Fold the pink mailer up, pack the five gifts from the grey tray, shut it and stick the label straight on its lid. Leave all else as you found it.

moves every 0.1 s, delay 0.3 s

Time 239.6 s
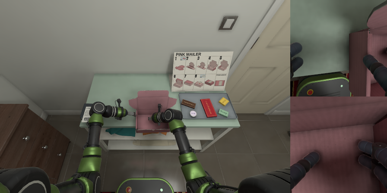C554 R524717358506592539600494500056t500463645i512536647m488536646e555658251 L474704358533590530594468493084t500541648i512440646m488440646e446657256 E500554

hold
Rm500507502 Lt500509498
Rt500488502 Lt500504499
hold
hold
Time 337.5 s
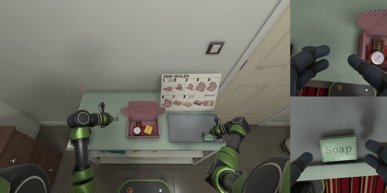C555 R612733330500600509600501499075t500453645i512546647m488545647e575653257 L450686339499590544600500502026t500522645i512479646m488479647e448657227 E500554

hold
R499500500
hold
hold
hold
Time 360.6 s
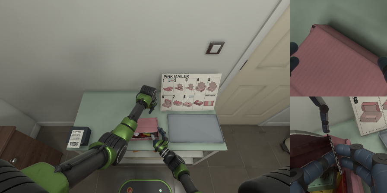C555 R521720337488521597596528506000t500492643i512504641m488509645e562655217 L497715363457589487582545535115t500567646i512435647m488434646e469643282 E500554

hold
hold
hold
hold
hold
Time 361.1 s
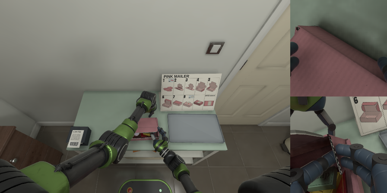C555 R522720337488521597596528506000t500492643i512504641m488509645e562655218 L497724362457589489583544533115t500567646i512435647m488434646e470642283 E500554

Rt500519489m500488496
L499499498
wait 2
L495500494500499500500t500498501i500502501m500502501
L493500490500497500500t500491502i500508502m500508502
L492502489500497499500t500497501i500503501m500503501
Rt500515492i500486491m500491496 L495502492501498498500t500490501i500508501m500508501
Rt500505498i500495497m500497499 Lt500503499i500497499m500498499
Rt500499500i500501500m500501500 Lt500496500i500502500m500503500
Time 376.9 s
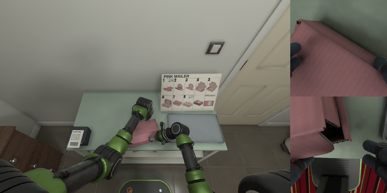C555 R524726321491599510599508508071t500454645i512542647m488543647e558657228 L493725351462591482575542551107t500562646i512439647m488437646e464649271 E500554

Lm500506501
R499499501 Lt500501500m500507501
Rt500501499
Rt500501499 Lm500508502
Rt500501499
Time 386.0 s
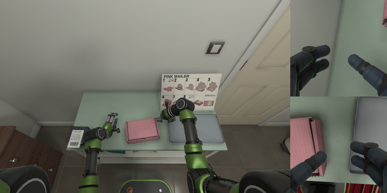C555 R535712349498599514599500515034t500474645i512525646m488525647e557656253 L452713355527536589505592461026t500522645i512479646m488479647e449656224 E500554

L493501499504508504500
hold
hold
hold
hold
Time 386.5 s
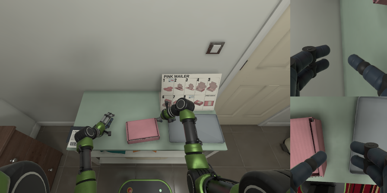C555 R535712349498599514599500515034t500474645i512525646m488525647e557656252 L446713355545531584486595473026t500522645i512479646m488479647e450657229 E500554

hold
hold
L501500498
hold
hold
L500501498
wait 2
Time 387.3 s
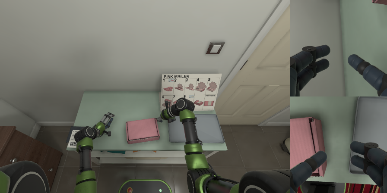C555 R535712349498599514599500515034t500474645i512525646m488525647e557656252 L446713355545530584486595473026t500522645i512479646m488479647e450657229 E500554

hold
R502501498500501500500 B500500502
R504501498 B499500504
R507501498500502500500 B499500506
R509500499 B498501507
R511500499500502500500 B497501510
R513500499500503500500 B497501512
R515500498500503500500 B497500513
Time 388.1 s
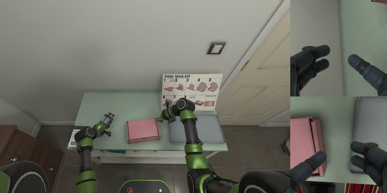C555 R536712349498599514599500514034t500474645i512525646m488525647e557656252 L446713355545530584486595473026t500522645i512479646m488479647e450657229 E500554

R518501498500504500500 B496501514
R520501498500504500500 B495501517
R522501497500504500500 B495501519
R522500497500505500500 B495501520
R524501497500505500500 B495501520
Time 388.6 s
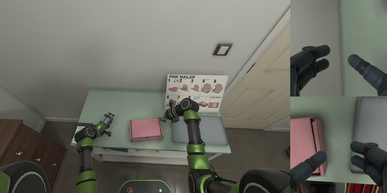C555 R542712349499599514599500510034t500474645i512525646m488525647e558656252 L446713355545530584486595473026t500522645i512479646m488479647e450657229 E500554

R526500497500506500500 B495501521
R527501496500505500500 B494501523
R529500495500506500500 B494502524
R529501494500506499500 B494502525
R529500493500506499500 B494501525
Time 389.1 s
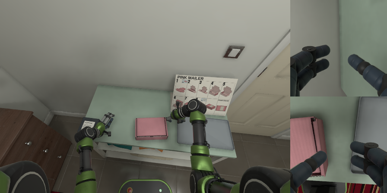C555 R551712348499599514600500503034t500474645i512525646m488525647e559656251 L446713355545530584486595473026t500522645i512479646m488479647e450657229 E500554

R530501494500506499500 B493501526
R531501493500506500500 B493501526
R531501492500507500500 B493502526
R530500491500507500500 B493502525
R530500491500506500500 B494502525
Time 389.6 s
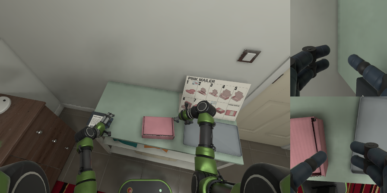C555 R564712347501599514600500495034t500474645i512525646m488525647e561656249 L446713355545530584486595473026t500522645i512479646m488479647e450657229 E500554

R529500491500506499500 B494501525
R529501491500506499500 B494501525
R528501490500506499500 B493501524
R527501490500506500500 B493502525
R523501491500506500500 B492502525
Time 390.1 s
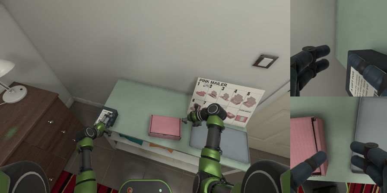C555 R576712344502599514599500486034t500474645i512525646m488525647e562656248 L446713355545530584486595473026t500522645i512479646m488479647e450657229 E500554

R519500492500505499500 B492502523
R517500493500505499500 B492502521
R517500493500504499500 B494502518
R516501493500504500500 B497501516
R516502493500504500500 B498500513
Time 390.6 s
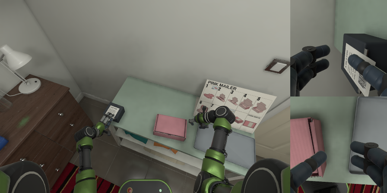C555 R584712343503599514597501477034t500474645i512525646m488525647e559657251 L443713357545530584485595473026t500522645i512479646m488479647e445658234 E500554

R515502494499504500500 B499500512
R514501493 B499500511
R510499493500503499500 B499500510
R507499494 B498500508
R505500495 B498500505
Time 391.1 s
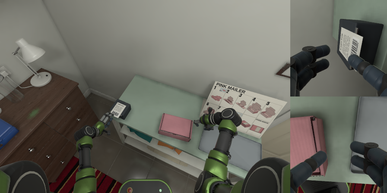C555 R592713341504599514596500471034t500474645i512525646m488525647e561657251 L443714359545530584486595473026t500522645i512479646m488479647e445658235 E500554

R504500496500501500500 B499500504
hold
hold
hold
hold
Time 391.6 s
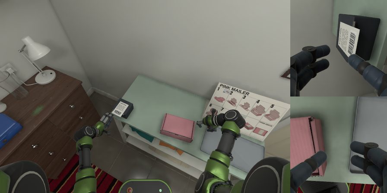C555 R596712339505599514595500469034t500474645i512525646m488525647e561657251 L443714358545530584486595473026t500522645i512479646m488479647e445658236 E500554

hold
L501518504
L503534511
R499500499 L508540520
L511531525
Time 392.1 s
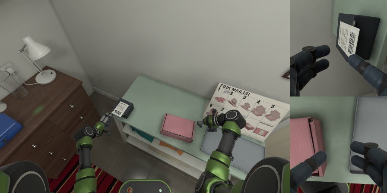C555 R596712339504599513595500468034t500474645i512525646m488525647e561657251 L442714358545530584486595473026t500522645i512479646m488479647e445658235 E500554

L512518525
L510509520
L506504512
hold
hold
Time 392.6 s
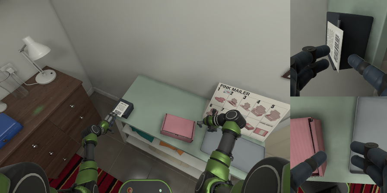C555 R596712339504599513595500468034t500474645i512525646m488525647e561657251 L446726366545530584486595474026t500522645i512479646m488479647e442658245 E500554

hold
hold
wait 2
L497500499
hold
hold
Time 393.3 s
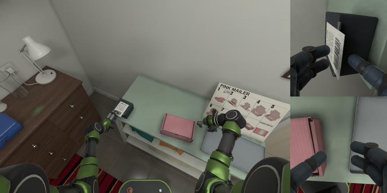C555 R596712339504599513595500468034t500474645i512525646m488525647e561657251 L448727370545530584486595473026t500522645i512479646m488479647e441657249 E500554

L498501499
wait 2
L500501499t500496500i500504500m500505500
hold
L501501499t500496500i500504500m500505500
Lt500496500i500504500m500505500
Lt500496500i500504500m500505500
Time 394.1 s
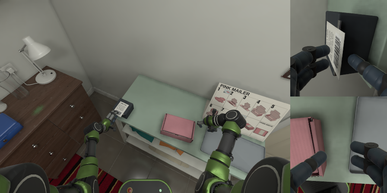C555 R596712339504599513595500468034t500474645i512525646m488525647e561657251 L447727370545530584486595473025t500522645i512480646m488480647e441657249 E500554

Lt500496500i500504500m500505500
Lt500496500i500504500m500506499
Lt500496500i500504500m500506499
L498501499t500496500i500504500m500505500
Lt500496500i500504500m500504500
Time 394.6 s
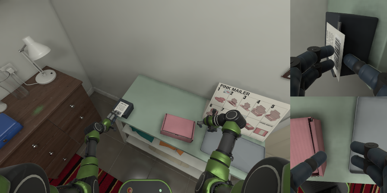C555 R596712339504599513595500468034t500474645i512525646m488525647e561657251 L448727370545530584486595473012t500515645i512486646m488487647e441657249 E500554

Lt500496500i500504500m500504500
Lt500496500i500504500m500503500
Lt500501500i500505500m500500499
L499501499t500498499i500501500m500503499
Lt500494497i500502498m500505497
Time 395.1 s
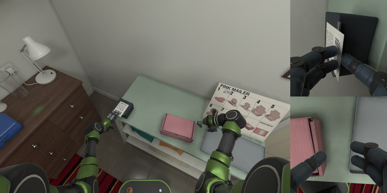C555 R596712339504599513595500468034t500474645i512525646m488525647e561657251 L448727370545530584486595473001t500510645i512491646m488493647e441657249 E500554

Lt500491496i500504497m500507497
hold
hold
L493496489
L488490479
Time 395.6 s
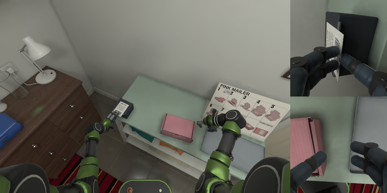C555 R596712339504599513595500468034t500474645i512525646m488525647e561657251 L448727370545530584486595473000t500509645i512493646m488494646e441657249 E500554

L485481467m500507497
L487471460i500505498
L496462459
L508459460
L528467472500499500500
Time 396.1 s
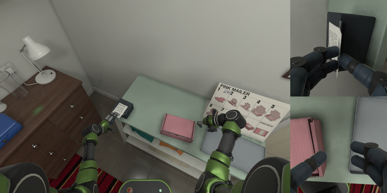C555 R596712338504599513595500468034t500474645i512525646m488525647e560657250 L445724364545531584485595473000t500507644i512493646m488495646e442658243 E500554

L548480484
L562491495501498499500
L567496500501498499500
L568498501501498499500
L569498501
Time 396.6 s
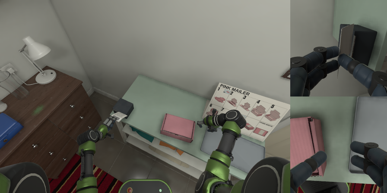C555 R596712339504599513595500468034t500474645i512525646m488525647e561657251 L452710351544532584485595472000t500507644i512493646m488495646e447657225 E500554

L569498501500499499500
L569498501500499499500
L569498501500498500500
L569498502
L569498501500498500500
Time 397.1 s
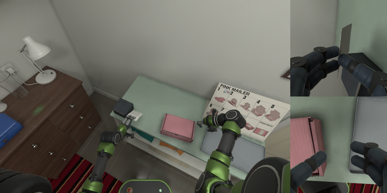C555 R596712339504599513595500468034t500474645i512525646m488525647e561657251 L480708352541531586486595472000t500507644i512493646m488495646e440656224 E500554

L569499500500498499500
L569500495500498499500
L568502490500498499500
L566503483500497500500
L565504479500497500500
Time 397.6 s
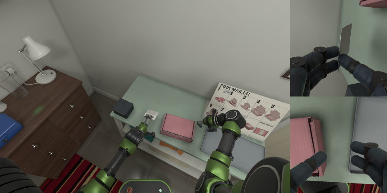C555 R596712339504599513595500468034t500474645i512525646m488525647e560657251 L509707353538531587487595472000t500507644i512493646m488495646e440658237 E500554

L564505476500497500500
L564505475500497500500
L564506475499497500500
L561505476499497499500
L544503482
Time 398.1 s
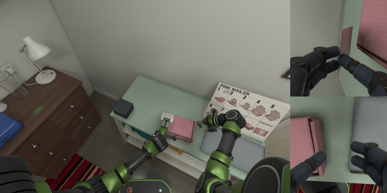C555 R596712339504599513595500468034t500474645i512525646m488525647e560657251 L537708347534530589489595472000t500507644i512493646m488495646e452657247 E500554

hold
hold
L499501498500500500500
hold
hold
